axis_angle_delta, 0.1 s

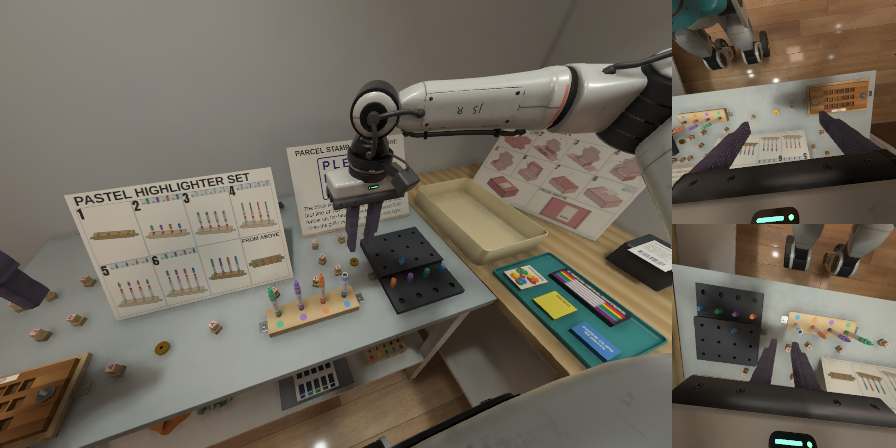R 440 -181 966, 0 1 -100, 2 100 1, 26. L 380 315 1093, 0 0 -100, 0 100 0, 128. Base. Head -19 42. Camera 149 -27 1312, 70 -24 -67, -33 -95 0

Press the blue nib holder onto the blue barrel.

right position: 0.8 -4.7 -1.7; rotation: -0.99 0.09 -0.09 0.3
left position: 0.0 0.0 0.0
base: 0.0 0.0 0.0
head: 0.2 -0.1
